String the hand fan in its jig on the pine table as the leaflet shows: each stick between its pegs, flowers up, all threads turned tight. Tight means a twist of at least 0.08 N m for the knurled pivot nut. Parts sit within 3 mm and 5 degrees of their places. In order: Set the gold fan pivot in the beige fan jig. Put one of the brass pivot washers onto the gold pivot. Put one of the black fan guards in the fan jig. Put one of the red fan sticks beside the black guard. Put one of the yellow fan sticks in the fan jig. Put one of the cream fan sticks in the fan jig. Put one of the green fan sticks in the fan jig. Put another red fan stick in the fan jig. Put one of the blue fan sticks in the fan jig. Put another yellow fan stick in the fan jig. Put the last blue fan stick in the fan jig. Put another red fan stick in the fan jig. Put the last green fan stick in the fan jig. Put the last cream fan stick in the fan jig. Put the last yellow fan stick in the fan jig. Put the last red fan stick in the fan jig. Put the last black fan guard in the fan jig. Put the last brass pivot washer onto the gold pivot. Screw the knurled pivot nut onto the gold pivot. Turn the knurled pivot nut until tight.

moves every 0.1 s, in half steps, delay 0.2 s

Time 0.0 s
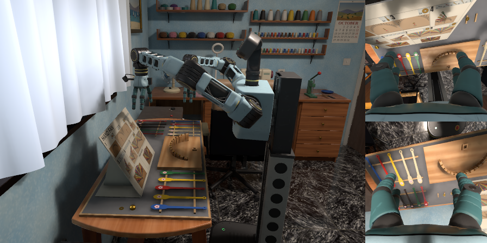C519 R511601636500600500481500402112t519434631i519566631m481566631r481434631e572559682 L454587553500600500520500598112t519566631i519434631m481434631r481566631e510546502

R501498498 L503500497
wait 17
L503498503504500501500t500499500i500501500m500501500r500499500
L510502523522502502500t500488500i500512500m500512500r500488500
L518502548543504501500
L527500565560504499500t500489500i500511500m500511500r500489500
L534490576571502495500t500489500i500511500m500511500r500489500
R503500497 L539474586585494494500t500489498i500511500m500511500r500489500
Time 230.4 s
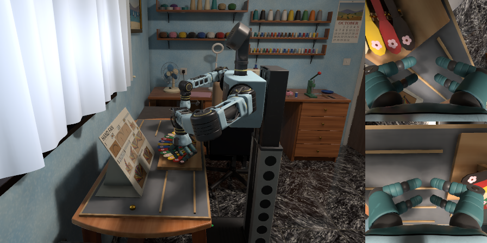C519 R505643658500600500497500400013t519485609i519514609m481515609r481485609e567576701 L502650528506600496578493438030t519523610i519477609m481477609r481523609e524581459

L467504350501482506500
L467504350501484506500
L469502351499484504500
L469502351499482504500
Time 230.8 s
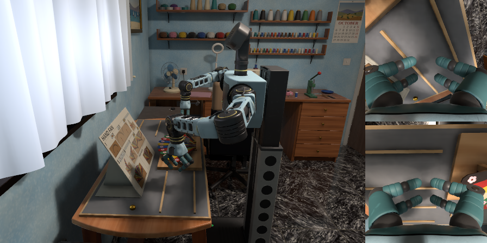C519 R505643658500600500497500400013t519485609i519514609m481515609r481485609e567576701 L497651505505600498584495446030t519523610i519477609m481477609r481523609e543578449

L466504351499482504500
L462506353501482506500
L450510364501484506500
L428518382501484506500
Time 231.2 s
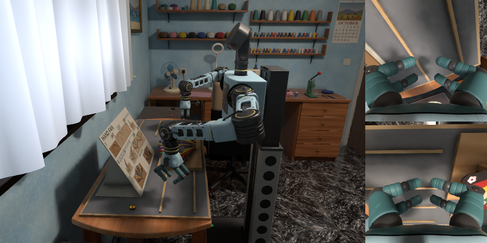C519 R505643658500600500497500400013t519485609i519514609m481515609r481485609e567576701 L491651482503600499589497454030t519523610i519477609m481477609r481523609e555576447

L403526413499486504500
L379536449e395514525
L370542477
L367542493
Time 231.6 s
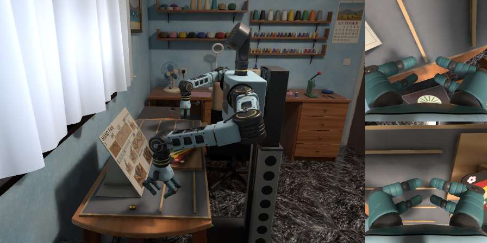C519 R505643658500600500497500400013t519485609i519514609m481515609r481485609e567576701 L479654461501600501593500462030t519523610i519477609m481477609r481523609e548578448

L381540501
L407538504
L437532505
hold
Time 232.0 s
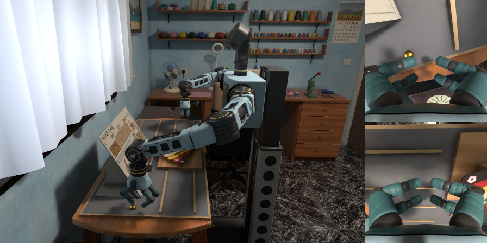C519 R505643658500600500497500400013t519485609i519514609m481515609r481485609e567576701 L461660459501600501593499464030t519523610i519477609m481477609r481523609e533580454

L485510503
hold
hold
hold
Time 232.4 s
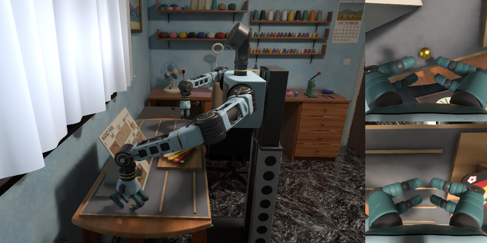C519 R505643658500600500497500400013t519485609i519514609m481515609r481485609e567576701 L453665459500600500593500464030t519523610i519477609m481477609r481523609e525583459

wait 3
L503498503
hold
hold
L502498501
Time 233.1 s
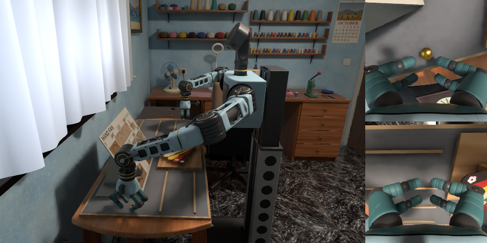C519 R505643658500600500497500400013t519485609i519514609m481515609r481485609e567576701 L453665460500600500593500463030t519523610i519477609m481477609r481523609e525583459

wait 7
L502500501
L502502501
L502506501
L503510500
L503512500
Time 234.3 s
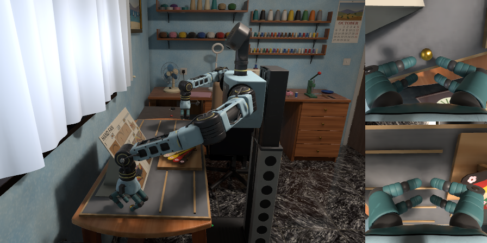C519 R505643658500600500497500400013t519485609i519514609m481515609r481485609e567576701 L453665460500600500593500463030t519523610i519477609m481477609r481523609e525583459

L503514500
L503514500
L502514501
L500514500
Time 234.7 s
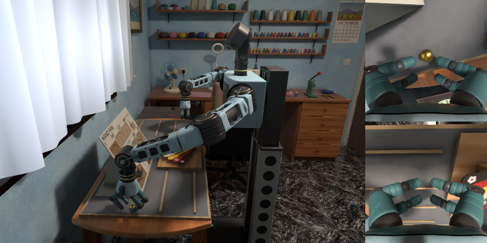C519 R505643658500600500497500400013t519485609i519514609m481515609r481485609e567576701 L453667460500600500593500463030t519523610i519477609m481477609r481523609e525584460

L500514500
L503514500
L503516500
L503514500
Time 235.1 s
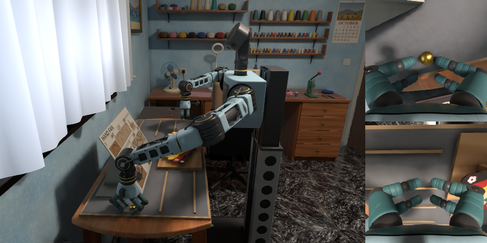C519 R505643658500600500497500400013t519485609i519514609m481515609r481485609e567576701 L453669460500600500593500463030t519523610i519477609m481477609r481523609e524585460

L502498501t500501500
hold
hold
Li500500501
